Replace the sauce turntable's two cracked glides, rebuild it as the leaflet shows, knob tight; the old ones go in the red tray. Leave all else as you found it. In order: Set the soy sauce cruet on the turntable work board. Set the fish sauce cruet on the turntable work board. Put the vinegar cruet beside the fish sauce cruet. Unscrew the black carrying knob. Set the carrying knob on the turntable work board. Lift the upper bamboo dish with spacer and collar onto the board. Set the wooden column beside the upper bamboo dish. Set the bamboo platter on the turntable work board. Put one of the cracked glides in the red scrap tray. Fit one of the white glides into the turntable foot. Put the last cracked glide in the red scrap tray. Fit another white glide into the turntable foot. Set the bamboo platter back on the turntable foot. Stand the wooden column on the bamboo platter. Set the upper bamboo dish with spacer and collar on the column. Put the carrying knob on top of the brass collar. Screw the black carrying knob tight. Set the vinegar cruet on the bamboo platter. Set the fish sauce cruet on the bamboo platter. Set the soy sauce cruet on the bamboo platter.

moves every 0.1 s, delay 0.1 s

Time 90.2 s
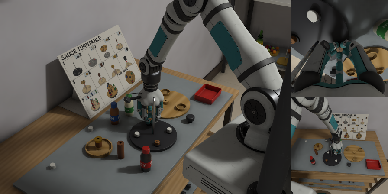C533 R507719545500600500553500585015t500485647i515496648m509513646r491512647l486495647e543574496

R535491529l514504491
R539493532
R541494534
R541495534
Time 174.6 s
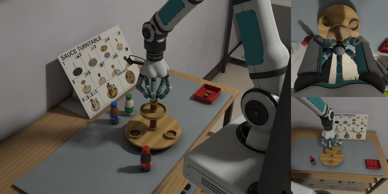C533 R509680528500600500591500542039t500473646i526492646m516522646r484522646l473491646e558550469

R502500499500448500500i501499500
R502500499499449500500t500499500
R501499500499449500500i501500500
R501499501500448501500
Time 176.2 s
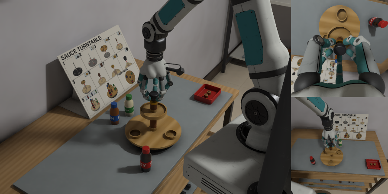C533 R509680528500600500408500461042t500471646i527491647m517523647r483523646l473491647e558550469

R501499499500448501500
R502499500501448500500
R502499500501456500500t500503500i497501500m498497500r502497500l504502500
R501500499500469500500t500505500i495502500m497496500r503496500l505502500
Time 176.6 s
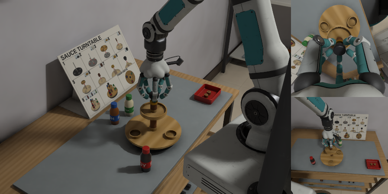C533 R509680528500600500461500408042t500471646i527491647m517523647r483523646l473491647e558550469

R501500500500483500500m497496500l505502500
R501499500500493500500t500505500i495502500m497496500r503496500l506502500
Rt500505500i495501500m500499500r500499500l506502500
Rt500501500i498500499m499498499r501498499l503501499
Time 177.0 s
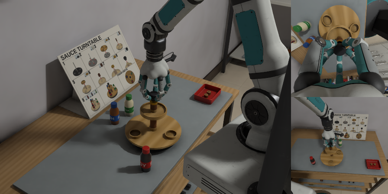C533 R509680528500600500483500401033t500476647i523493647m515520647r485520647l477493648e558550469

Rt500505497i492502496m495492496r506493496l509503495
R502500499500512500500t500510495i485505492m490486492r510487492l516505491
R502499500500533500500t500513493i482506490m488484490r512484490l519506489
R502499500500547500500
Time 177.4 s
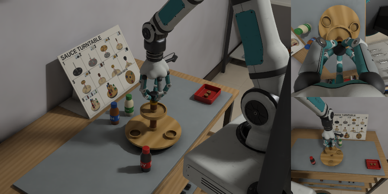C533 R509680528500600500461500408030t500477646i521493646m514519647r486519646l478493647e558550469

R501499500500552500500
R501499500500552500500
R501498500500552500500
R501498500500552501500
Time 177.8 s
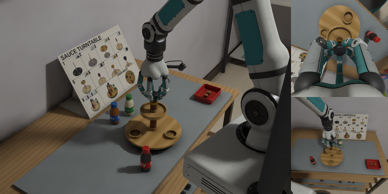C533 R509680528500600500408500462030t500477646i521493646m514519646r487519646l478494647e558550469

R501498500500552501500
R501498500500552500500
R501498500500552500500m487487490l519504489
R501498500500552500500
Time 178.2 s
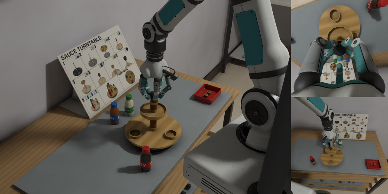C533 R509680528500600500408500538030t500477646i521493646m514518646r487519646l478494647e558550469

R501498500500552500500
R501498500500552500500
R501498500500553500500
R502498500500553500500
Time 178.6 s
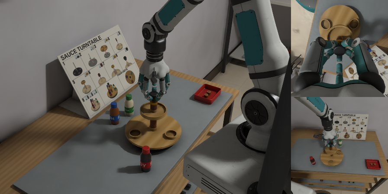C533 R509680528500600500462500592030t500477646i521493646m514519646r486519646l478493647e557550469

R502498500500552500500
R502498500500552500500i484507491m487487491r510485491l519504490
R502498500500552500500
R502498500500552500500
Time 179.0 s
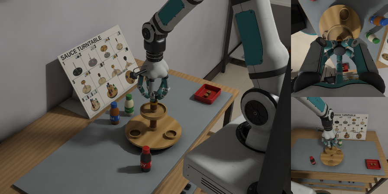C533 R508680528500600500538500592030t500477646i521493646m514519646r486518646l479493647e557550469

R502498500500552500500
R502498500500552500500
R502498500501552500500
R502498500501552500500
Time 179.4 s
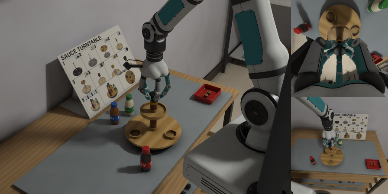C533 R508680528500600500592500539030t500477646i521493646m513519646r486518646l478493647e558550469

R502498500500552500500
R502498500500552500500t500506497i491504496m494493496r506493496l510503495
R502498500500553500500t500499500i499500500m500499500r500499500l501500500
R502498500500545500500i501500500m500501500r500501500l499500500
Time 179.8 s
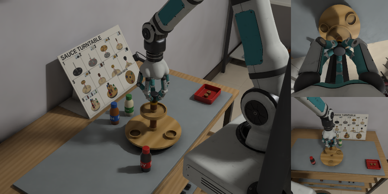C533 R509680528500600500592500462031t500476646i522493647m514519647r486519647l478493647e558550469

R502498500500528500500m500501500r500501500
R501499500500503500500t500500499i501500499m500501499r500501499l500500499
R501499500500474500500t500499499i501500499m500501499r499500499l500499499
R501499500500455500500t500496499i504499499m502503499r497503499l498498499
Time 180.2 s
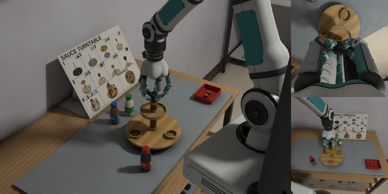C533 R509680528500600500590500456034t500475646i523493646m514520646r484520646l476492647e558550469

R501499499500449500500t500496500i503499500m502503500l497498499
R501500499500448500500t500498500
R502500500500448501500t500500501i502499501r500501501l497500500
R502499500500449501500t500500501
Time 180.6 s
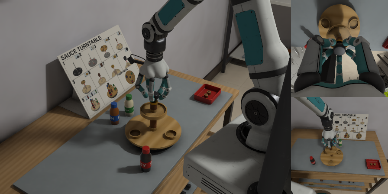C533 R509680528500600500595500531041t500472646i526492646m516523646r482523646l473490646e558550469

R501499500500449500500l499501501
R501499500500448500500
R501499500500448500500l501500500
R502499499500449500500
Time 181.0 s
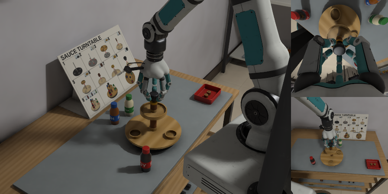C533 R509680528500600500546500589041t500471647i527491647m516523646r483523647l472491647e558550469

R501499499500449500500
R501499500500448500500
R501500500500448500500m501501501
R502500500500449500500
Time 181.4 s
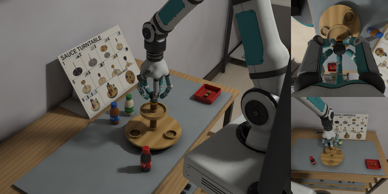C533 R509680528500600500470500595041t500471647i527491647m516523646r483523647l473491647e558550469

R501499500500449500500
R501499500500448500500
R501499500500448500500
R502499500500448500500
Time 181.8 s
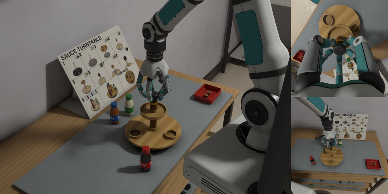C533 R509680528500600500412500547042t500471647i527491647m517524647r483523647l473491647e558550469

R501499499500449500500
R501499499500449500500
R501499500500448500500
R501499500500448500500
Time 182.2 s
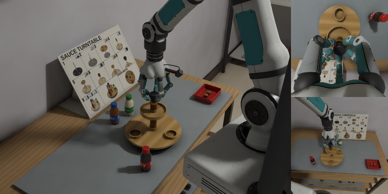C533 R509680528500600500404500472042t500471647i527491647m517524647r483523647l473491647e558550469

R501499500500449500500
R502499500500449500500
R502500500500448500500
R501500499500455501500t500504500i497501500m498497500r502497500l503501500
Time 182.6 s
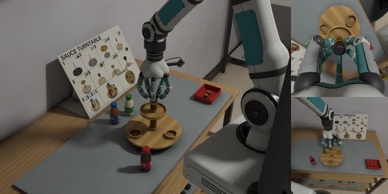C533 R509680528500600500451500413042t500471647i527491647m517524647r483523647l473491647e557550469

R501499499500468501500t500505500i495502500m497495500r504496500l505502500
R501499500500481500500t500505500r504496500
R501499500500492500500t500505500i495502500m496495500r504496500l505502500
Ri495502500m498497500r501499500l501500500
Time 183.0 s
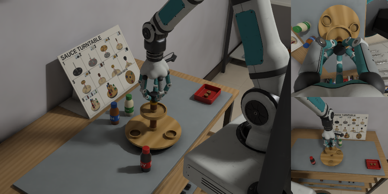C533 R509680528500600500482500402033t500476647i523493647m515520647r486520647l476492647e558550469

Rt500505498i493502497m496494497r504494497l506502497
Rt500509495i487504493m492488492r509488492l513505493
R501500500500510500500t500511493i484505490m490486490r511486490l516506491
R501499500500530500500t500511494i485505491r510486491
